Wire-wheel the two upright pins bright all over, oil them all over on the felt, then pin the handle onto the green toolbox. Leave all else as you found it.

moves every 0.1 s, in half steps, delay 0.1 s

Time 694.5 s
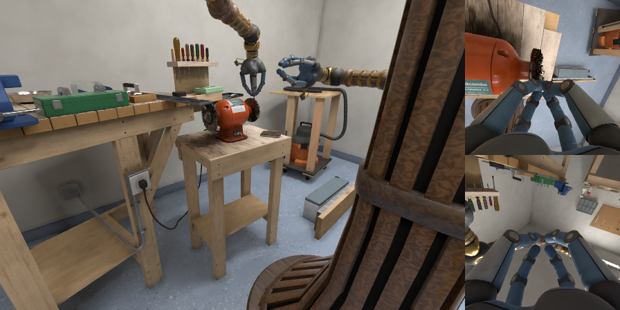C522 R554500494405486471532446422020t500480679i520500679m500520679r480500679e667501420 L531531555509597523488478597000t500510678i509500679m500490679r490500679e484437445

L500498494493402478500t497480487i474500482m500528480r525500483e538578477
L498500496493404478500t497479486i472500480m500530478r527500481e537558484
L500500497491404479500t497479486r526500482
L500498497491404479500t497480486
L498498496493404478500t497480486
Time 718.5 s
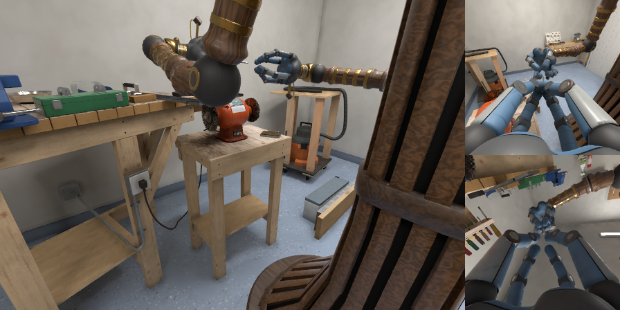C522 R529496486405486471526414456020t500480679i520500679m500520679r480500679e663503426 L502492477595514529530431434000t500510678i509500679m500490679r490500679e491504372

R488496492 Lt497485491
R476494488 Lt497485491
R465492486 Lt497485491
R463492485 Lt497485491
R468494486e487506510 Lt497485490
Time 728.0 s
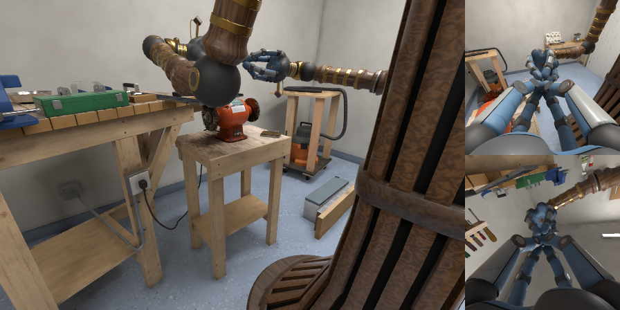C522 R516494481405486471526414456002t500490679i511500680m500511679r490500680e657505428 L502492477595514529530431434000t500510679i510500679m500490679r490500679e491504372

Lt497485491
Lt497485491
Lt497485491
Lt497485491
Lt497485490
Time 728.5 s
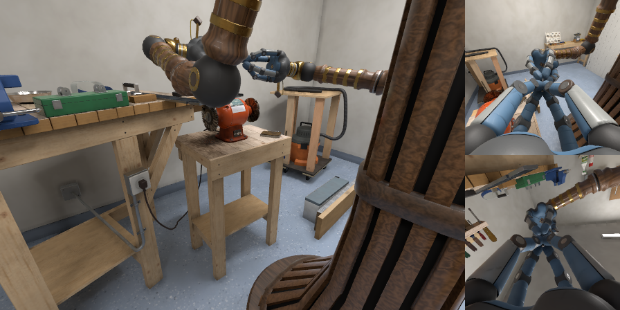C522 R516494481405486471526414456002t500490679i511500680m500511679r490500680e657505428 L502492477595514529530431434000t500510679i510500679m500490679r490500679e491504372

Lt497485490
Lt497485491
Lt497485491
Lt497485491
Lt497485491
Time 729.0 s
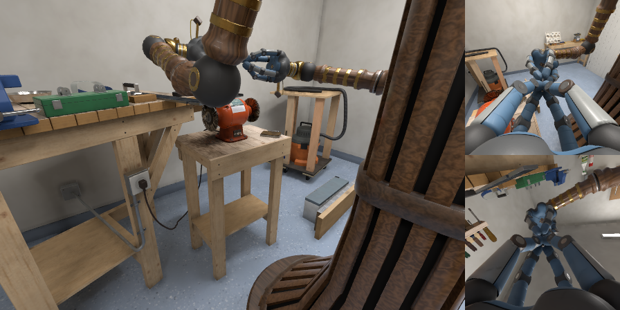C522 R516494481405486471526414456002t500490679i511500680m500511679r490500680e657505428 L502492477595514529530431434000t500510679i510500679m500490679r490500679e491504372

Lt497485491
Lt497485491
Ri490499495m500494497r509499495 Lt497485491
Lt497485491
Lt497485491
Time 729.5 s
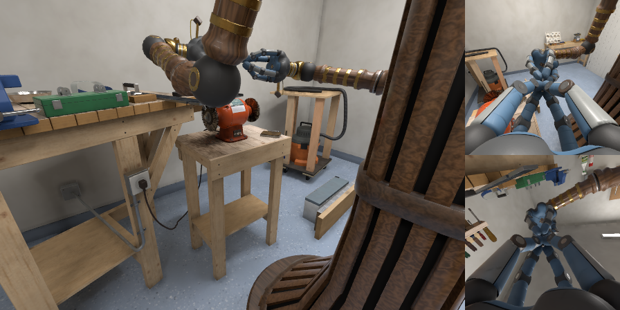C522 R516494481405486471526414456002t500490679i511500680m500511679r490500680e657505428 L502492477595514529530431434000t500510679i510500679m500490679r490500679e491504372

Lt497485491
Lt497485491
Lt497485490
Lt497485490
Lt497485491r518500489
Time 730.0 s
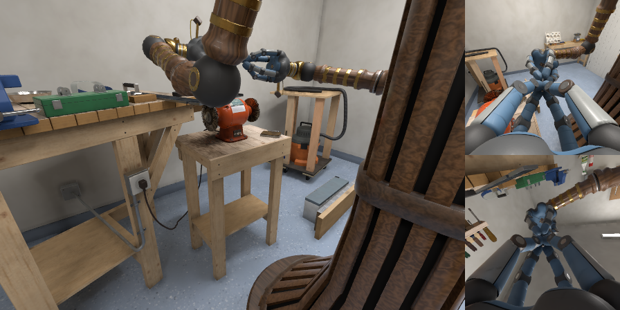C522 R516494481405486471526414456002t500490679i511500680m500511679r490500680e657505428 L502492477595514529530431434000t500510678i510500679m500490679r490500679e491504372

Lt497485491
Lt497485491
Lt497485490
Lt497485490
Lt497485490
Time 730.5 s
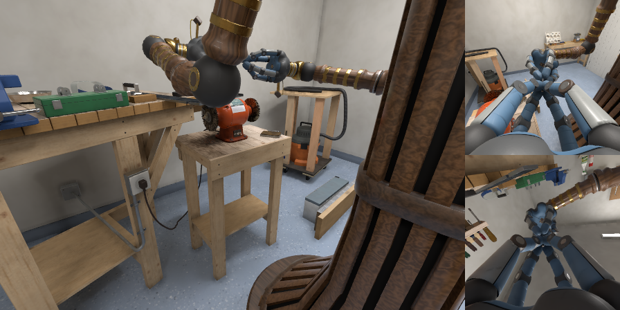C522 R516494481405486471526414456002t500490679i511500680m500511679r490500680e657505428 L502492477595514529530431434000t500510678i509500679m500490679r490500679e491504372

Lt497485491
Lt497485491
Lt497485491
Lt497485491
Lt497485490
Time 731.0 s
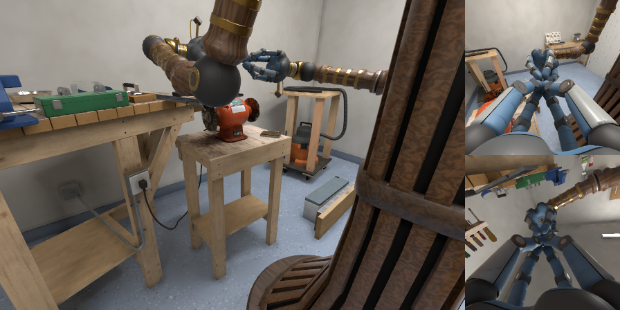C522 R516494481405486471526414456002t500490679i511500680m500511679r490500680e657505428 L502492477595514529530431434000t500510678i509500679m500490679r490500679e491504372

Ri489499494 Lt497485490
Lt497485490
Lt497485491r519500488
Lt497485491
Lt497485491
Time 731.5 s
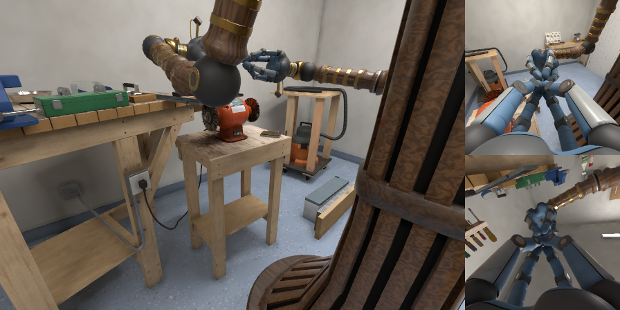C522 R516494481405486471526414456002t500490679i511500680m500511679r490500680e657505428 L502492477595514529530431434000t500510678i509500679m500490679r490500679e491504372

Rt501507497i488499493m500492496r510498495 Lt497487492i483500489m500519488r516500490
Rt501511494i483499489m500487492r515499491 Lt499495497i493500496m500508495r507500496
Rt501513493i479500487m500483490r519499489 Lt500501500i501500500m500499500r499500500
Rt501513492r520499488 Lt500501500i501500500m500499500r499500500
Rt501513492 Lt500502500i502500500m500499500r498500500
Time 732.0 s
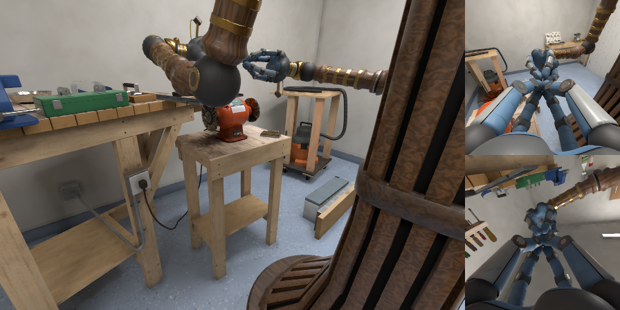C522 R516494481405486471526414456000t500491679i510500679m500511679r490500680e657505428 L502492477595514529530431434003t500511679i511500679m500489679r488500679e491504372

Rt501513492i480499487 Lt500502499i502500499m500498499r498500499
Lt500504499i505500499m500495499r496500499
Lt500508500i508500500m500492500r493500500
Lt500506500m500493500
Lt500504501
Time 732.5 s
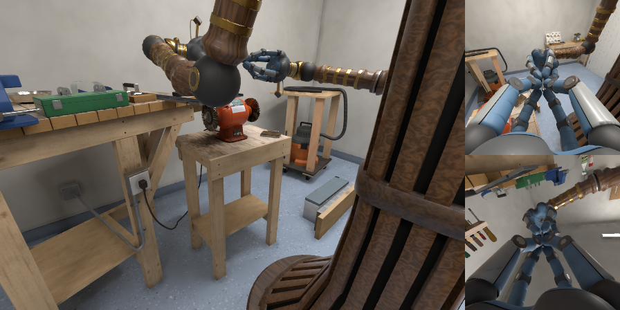C522 R516494481405486471526414456000t500491679i510500679m500511679r490500680e657505428 L502492477595514529530431434015t500518678i517500678m500483679r483500678e491504372

hold
hold
hold
hold
hold
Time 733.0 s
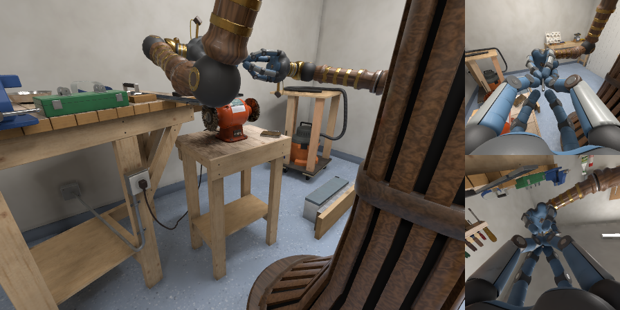C522 R516494481405486471526414456000t500491679i510500679m500511679r490500680e657505428 L502492477595514529530431434020t500520679i520500679m500480679r480500679e491504372

L498498496
L492498494
R507500498 L481496492
R514500502 L469494490
R526498506498500499500 L455490485499500502500
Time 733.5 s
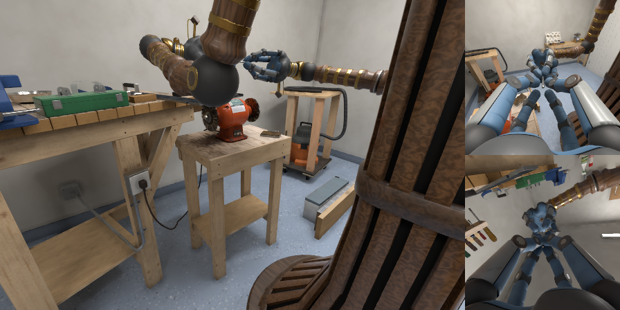C522 R517494481405486471526414456000t500491679i510500679m500511679r490500680e658505428 L499492476595514529530431434020t500520679i520500679m500480679r480500679e490504372

R536496513493500496500 L441486484497500503500t500501500i501500500m500499500r499500500
R538486517482502490500e529488503 L441480502492498509500t500507500i507500500m500493500r493500500e438472511
R534474521469504484500e536484510 L450474528487498518500t500512500i512500500m500488500r487500500e415456514
R532468527459504481500e536482513 L454472542482498524500t500515500i516500500m500484500r484500500e402444519
R532468530453506478500 L454474548479496527500e400434522
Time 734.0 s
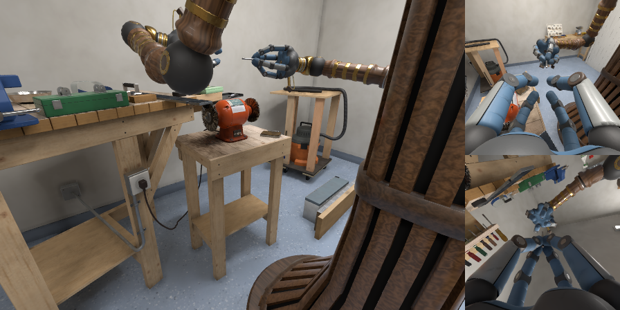C522 R526491487404491475516405472000t500491679i510500679m500511679r490500680e665502428 L484487479593525528537430440036t500528679i527500679m500473678r473500679e477497374

R531470529450508478500 L451476548479494527500e400426522
R531474529450510478500 L450478544481494528500e410422526
R531482529449512480500 L446482538481494528500e429426534
R531490529449512480500 L445486537481492528500e445430540
R531496529449514483500 L440490536481492528500e455430541
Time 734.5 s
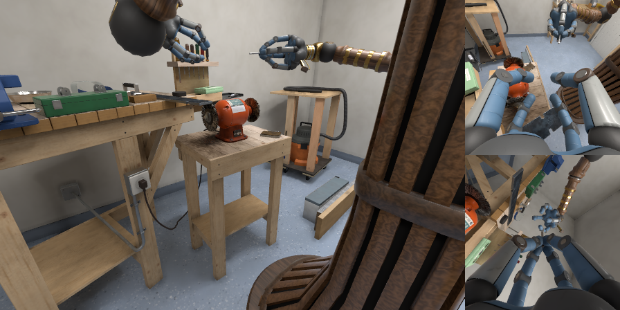C522 R534485496401502486495402520000t500491679i510500679m500511679r490500680e677495433 L469483492581553524558432456053t500536679i537500679m500463679r463500679e452477381

R531502529448516484500 L437492533483492530500e459430542
R529508527448516484500 L431496528483490530500e463432537
R531514529449518486500 L428500526483490530500e469432537
R531522529451520487500 L425504523484490531500e473434535
R529528527449520488500 L422508520484490531500e480436536
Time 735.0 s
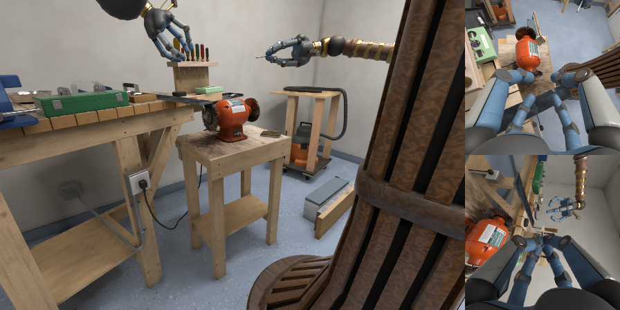C522 R543488506401514497488425566000t500491679i510500679m500511679r490500680e689487437 L449483501562577517578444473054t500536679i537500679m500463679r463500679e441458392

R528534529449520488500 L418512517485488530500e483440533
R528542529450522491500 L413514513487488531500
R529548527450524491500 L410520510487488531500
R529552527450524491500 L407522507487488531500
R531560529451526493500 L402528504487488534500
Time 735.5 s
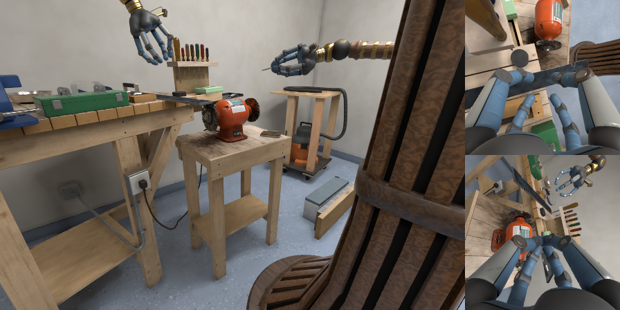C522 R551500515403524508500467594000t500491679i510500679m500511679r490500680e696480439 L424488505537593510593465489054t500536679i537500679m500463679r463500679e436442401

R529566527453528494500 L401532502487488534500
R529574527451528495500e505492510 L398536497488488532500
R529580530453528497500e501494511 L395538494490488533500
R528586529453530497500e497502510 L409532493494490529500
R529590527453532500500e492508509 L434524494495494522500
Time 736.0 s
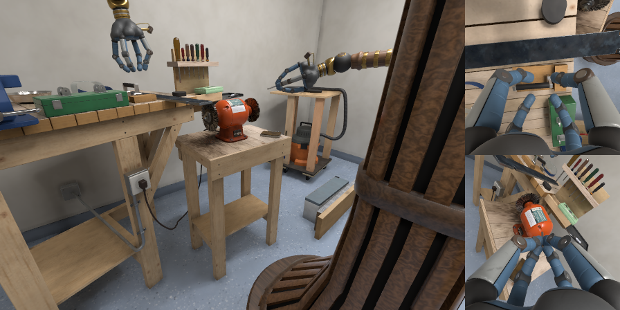C522 R559521524408535519525513596000t500491679i510500679m500511679r490500680e698477439 L394498506508600501600492503054t500536679i537500679m500463679r463500679e438429411

R529598527455532501500e487512510 L464516493497496513500
R529604527456534499500
R529610527457536501500 L501504496
R529616527458536503500e467530508 L501502496
R525600524465530501500e468524512
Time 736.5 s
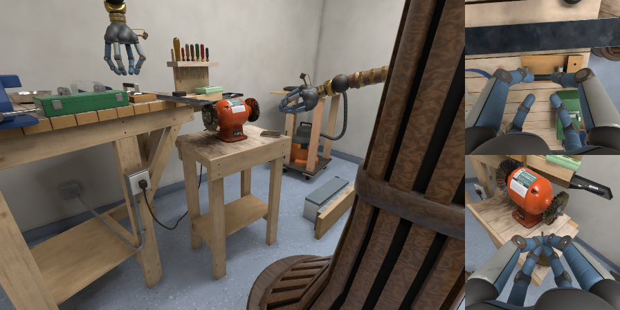C522 R567551533415544530551551569000t500491679i510500679m500511679r490500680e693482439 L387501505500600499600500505054t500536679i537500679m500463679r463500679e440426415

R517576517474522499500e474518512
R511542509487514500500e485510511
hold
R503500497
R501498496498500499500
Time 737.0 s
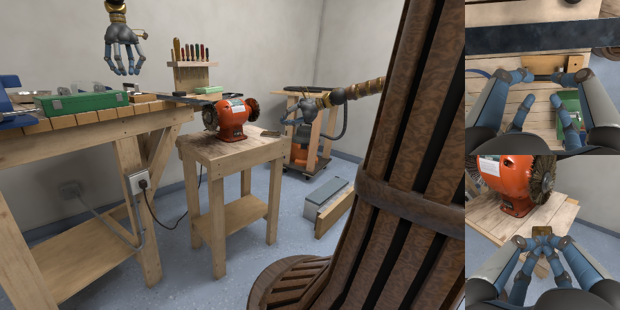C522 R571565537420548535559562552000t500491679i510500679m500511679r490500680e688487439 L387501505500600499600500505054t500536679i537500679m500463679r463500679e440427415

hold
hold
hold
hold
L502498494
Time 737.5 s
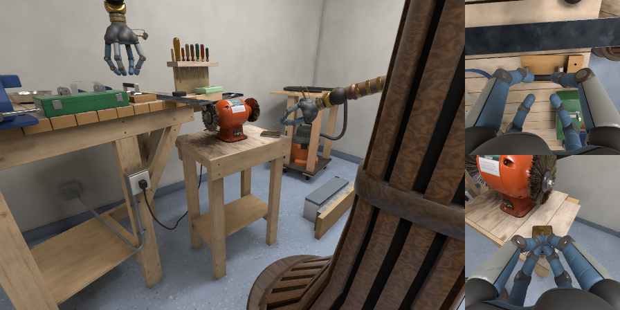C522 R571565537420549534559562551000t500491679i510500679m500511679r490500680e688486440 L387501505500600499600500505054t500536679i537500679m500463679r463500679e440427415

hold
L502500494
hold
hold
hold
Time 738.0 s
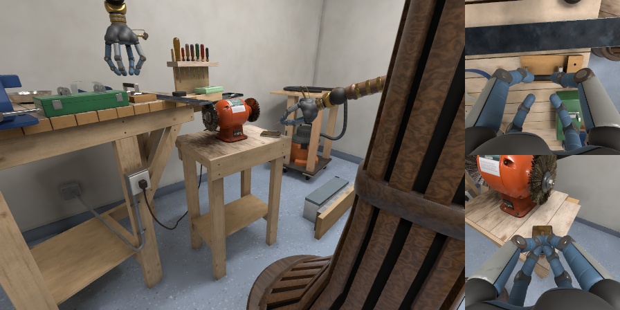C522 R571565537420549534559562551000t500491679i510500679m500511679r490500680e688486440 L387501505500600499600500505054t500536679i537500679m500463679r463500679e440427415

hold
hold
hold
hold
hold
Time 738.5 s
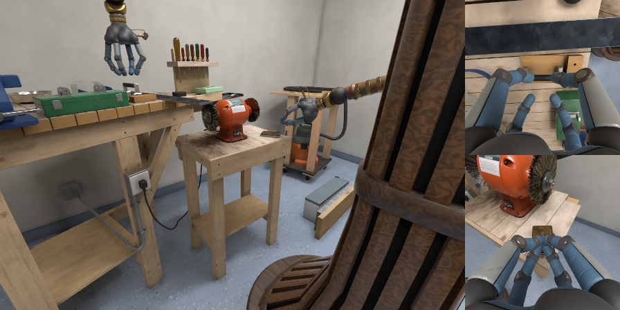C522 R571565537420549534559562551000t500491679i510500679m500511679r490500680e688486440 L387501505500600499600500505054t500536679i537500679m500463679r463500679e440427415

hold
hold
hold
hold
hold
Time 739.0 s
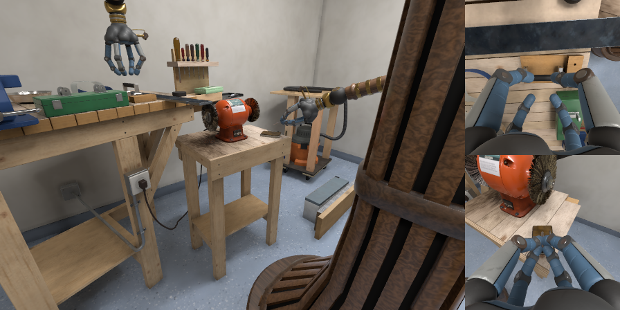C522 R571565537420549534559562551000t500491679i510500679m500511679r490500680e688486440 L387501505500600499600500505054t500536679i537500679m500463679r463500679e440427415

hold
Re480518483
Re466530466
Re465530465
Re463528469
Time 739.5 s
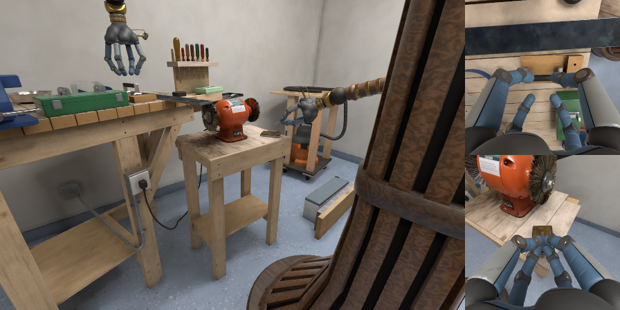C522 R571565537420549534559562551000t500491679i510500679m500511679r490500680e685489435 L387501505500600499600500505054t500536679i537500679m500463679r463500679e440427415

Re462528470
Re461528472
Re458528472
Re457526474
Re455524475
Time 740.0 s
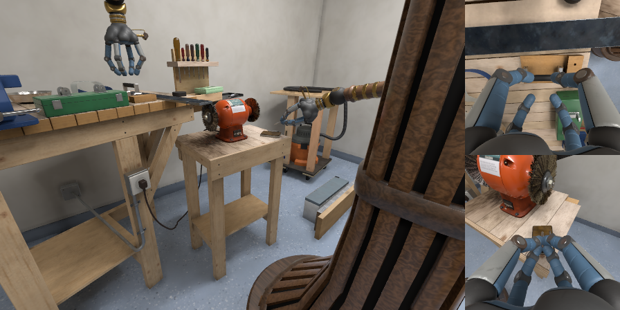C522 R571565537420549534559562551000t500491679i510500679m500511679r490500680e675497426 L387501505500600500600500505054t500536679i537500679m500463679r463500679e440427415

Re454522477
Re454522480
Re453522481
Ri481499488m501483490r520500488e453520484
Re454516487
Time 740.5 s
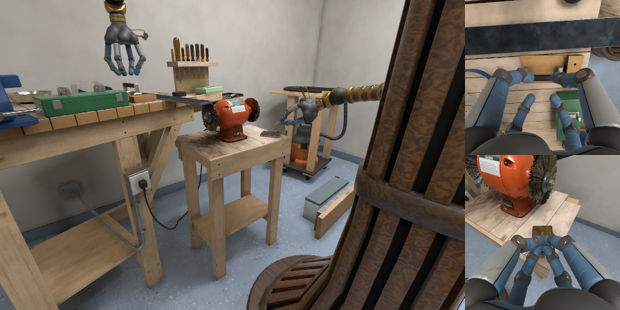C522 R571565537420548534559562551000t500491679i510500679m500511679r490500680e663503418 L387501505500600500600500505054t500536679i537500679m500463679r463500679e440427415

Re452516488
Re454516490
Re457514492
R498498499e458512493
Re457512495
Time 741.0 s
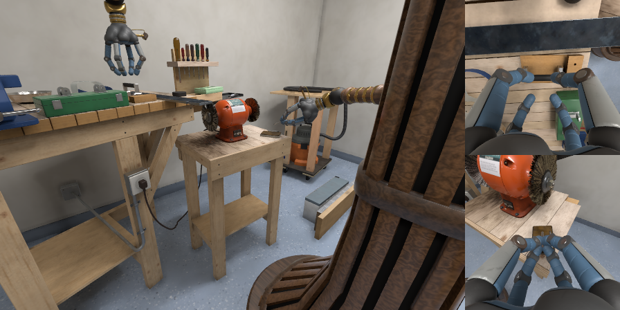C522 R571565537420548535559562551000t500491679i510500679m500511679r490500680e652506414 L387501505500600500600500505054t500536679i537500679m500463679r463500679e440427415

Re459512496
Re464508499
hold
hold
hold
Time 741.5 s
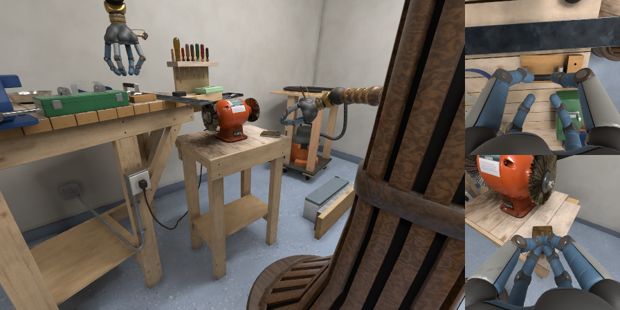C522 R570565537420549534560562551000t500491679i510500679m500511679r490500680e644508412 L387501505500600500600500505054t500536679i537500679m500463679r463500679e440427415

hold
R496508499
R489518501
R479528503
R472536505
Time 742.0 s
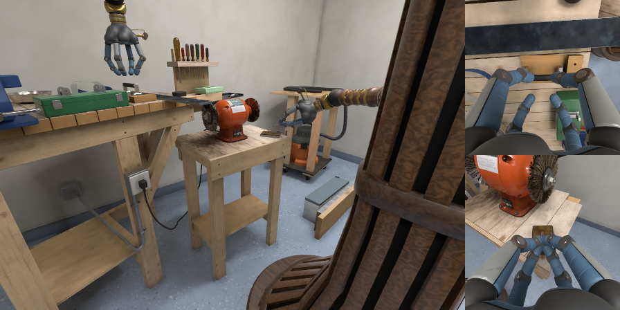C522 R569568537420549534559562551000t500491679i510500679m500511679r490500680e643509412 L387501505500600500600500505054t500536679i537500679m500463679r463500679e440427415

R475536505
R483530501
R493522499
R501514498 L504496495
R505512497
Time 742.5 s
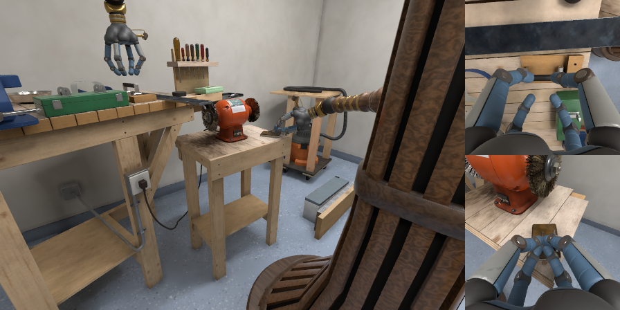C522 R564577538420548534559562551000t500491679i510500679m500511679r490500680e638510416 L387501505500600500600500505054t500536679i537500679m500463679r463500679e440427415

R505510497
R505506497
Rt500509494i485499491m500487492r515499491
Rt500503498i495500497m500495497r505499497
R501496498t500499500i501500500m500501500r499500500
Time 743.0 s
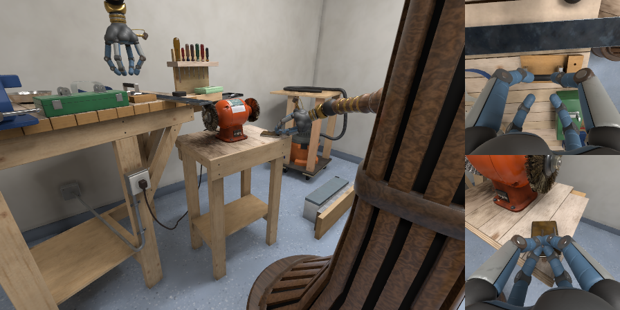C522 R564579538420548534559562551001t500491678i510500679m500511679r490501680e638510416 L387501505500600500600500505054t500536679i537500679m500463679r463500679e440427415

R501494498t500499500i501500500r499500500
R501494498t500498500i502500500m500502500r498500500
R501494498t500498499i502500499m500502499r498500499
Rt500494500i506500499m500506499r493500499
Rt500489500i510500500m500510500r489500499
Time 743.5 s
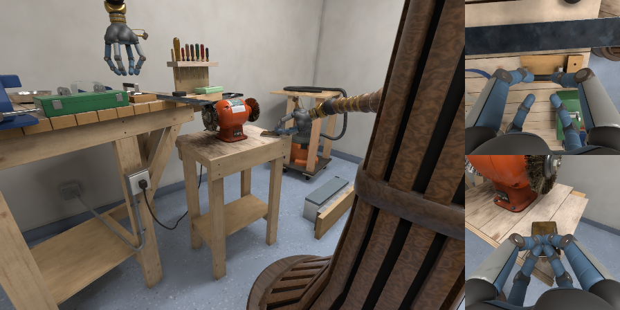C522 R565578538420549534560562551006t500488678i513500679m500514679r487501680e638510416 L387501505500600500600500505054t500536679i537500679m500463679r463500679e440427415

R501494498
R505480497
R515468492i503500500m500502500r498499500
R540470481
R557478473
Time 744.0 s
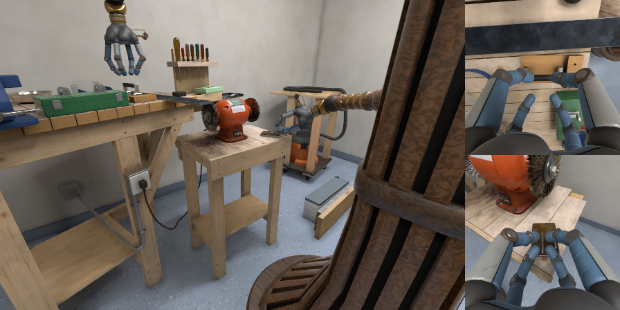C522 R567573537420549534560562551026t500477679i522500679m500523679r477500679e640509414 L387501505500600499600500505054t500536679i537500679m500463679r463500679e440427415

R556486474
R541490482
R521496491
hold
hold
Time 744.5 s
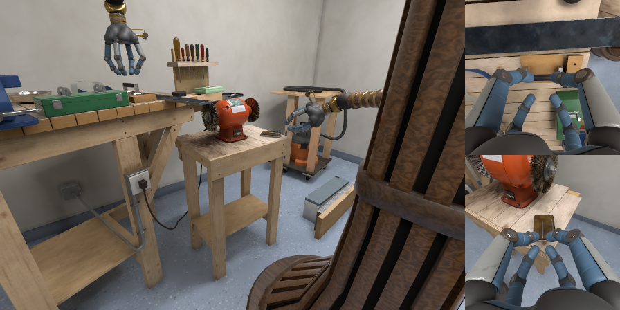C522 R578571532420549534560562551026t500477679i523500679m500523679r477500679e646507408 L387501505500600500600500505054t500536679i537500679m500463679r463500679e440427415

R500498497
hold
hold
hold
hold
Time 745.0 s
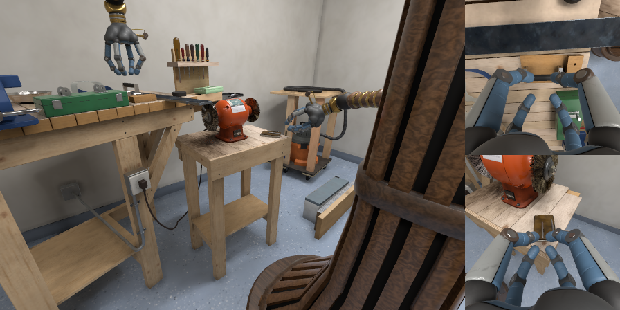C522 R578571532420549534560562551026t500477679i523500679m500523679r477500679e646507408 L387501505500600500600500505054t500536679i537500679m500463679r463500679e440427415

hold
hold
hold
hold
hold
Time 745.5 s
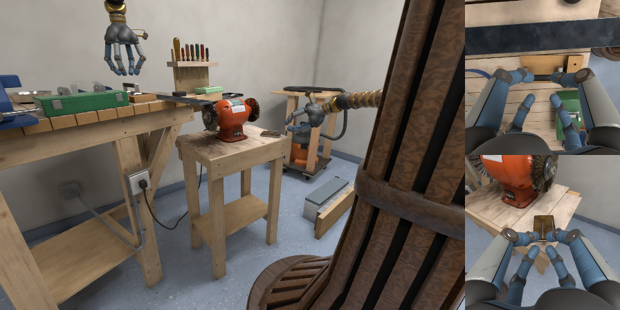C522 R578571532420549534560562551026t500477679i523500679m500523679r477500679e646507408 L387501505500600500600500505054t500536679i537500679m500463679r463500679e440427415

hold
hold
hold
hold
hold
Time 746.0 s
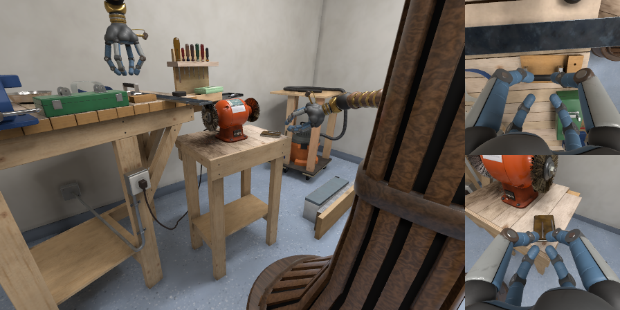C522 R578571532420549534560562551026t500477679i523500679m500523679r477500679e646507408 L387501505500600500600500505054t500536679i537500679m500463679r463500679e440427415

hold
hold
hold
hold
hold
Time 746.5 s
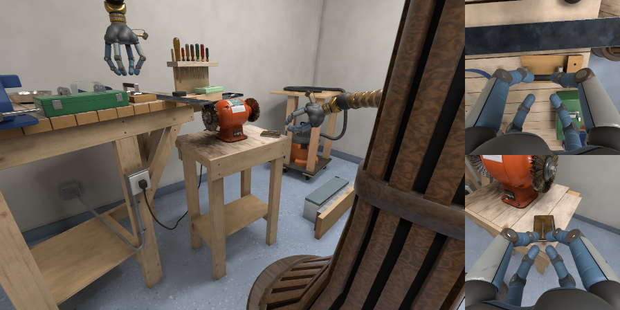C522 R578571532420549534560562551026t500477679i523500679m500523679r477500679e646507408 L387501505500600500600500505054t500536679i537500679m500463679r463500679e440427415

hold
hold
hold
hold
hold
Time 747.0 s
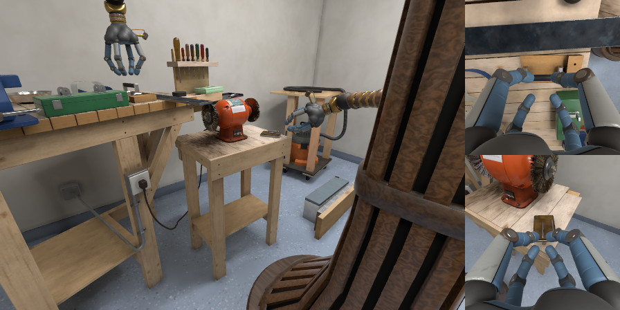C522 R578571532420549534560562551026t500477679i523500679m500523679r477500679e646507408 L387501505500600500600500505054t500536679i537500679m500463679r463500679e440427415

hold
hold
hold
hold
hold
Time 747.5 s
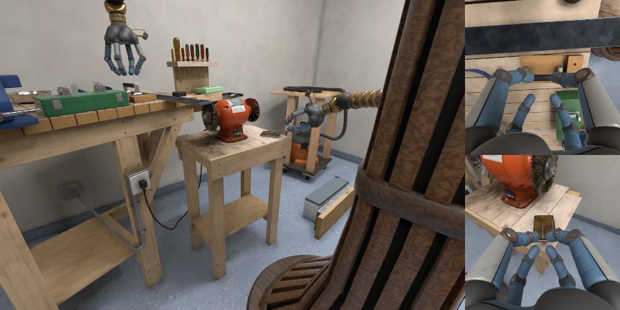C522 R578571532420549534560562551026t500477679i523500679m500523679r477500679e646507408 L387501505500600500600500505054t500536679i537500679m500463679r463500679e440427415

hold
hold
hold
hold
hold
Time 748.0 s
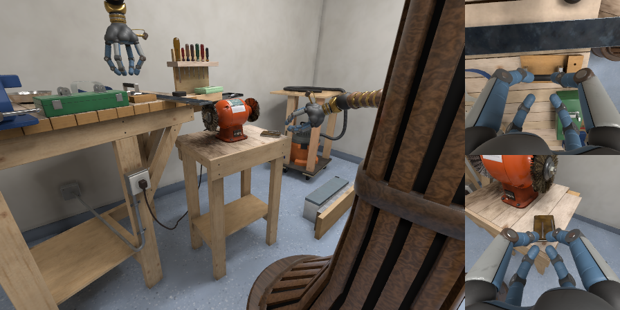C522 R578571532420549534560562551026t500477679i523500679m500523679r477500679e646507408 L387501505500600500600500505054t500536679i537500679m500463679r463500679e440427415

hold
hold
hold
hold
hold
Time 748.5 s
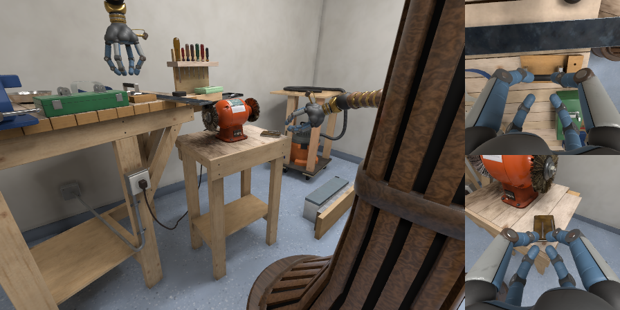C522 R578571532420549534560562551026t500477679i523500679m500523679r477500679e646507408 L387501505500600500600500505054t500536679i537500679m500463679r463500679e440427415

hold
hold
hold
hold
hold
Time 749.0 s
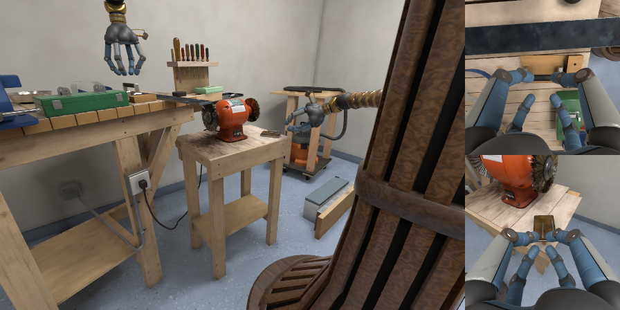C522 R578571532420549534560562551026t500477679i523500679m500523679r477500679e646507408 L387501505500600500600500505054t500536679i537500679m500463679r463500679e440427415

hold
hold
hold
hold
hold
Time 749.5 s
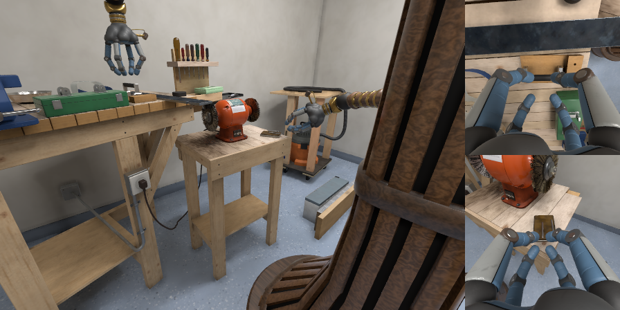C522 R578571532420549534560562551026t500477679i523500679m500523679r477500679e646507408 L387501505500600500600500505054t500536679i537500679m500463679r463500679e440427415

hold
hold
R481496492t500504500i496500500m500496500r505500500 L503512497t500495500i495500500m500504500r505500500
R455496482500504497500t500505500i495500500m500495500 L504526495
R427494472498506496500i495500500r505500500 L505540494500502500500m500504500
